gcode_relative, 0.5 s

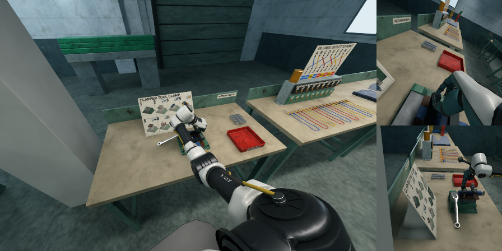R 567 -450 994, 22 -8 -97, -34 -94 0, 6, tips 15 32 124, 16 61 126, 6 44 72, -9 40 64, -21 39 58. Base. Camera 64 -50 1568, 64 -41 -65, -53 -85 0

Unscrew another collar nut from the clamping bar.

G91 G1 X0.6 Y-0.4 Z-0.3 A0.2 B0.8 C25.8 S0.0
M100 (thumb) 1.5 -0.1 0.1
M100 (middle) 0.1 0.3 -4.8
M100 (ring) -0.9 -0.1 -4.6
M100 (little) 0.1 0.1 -4.1
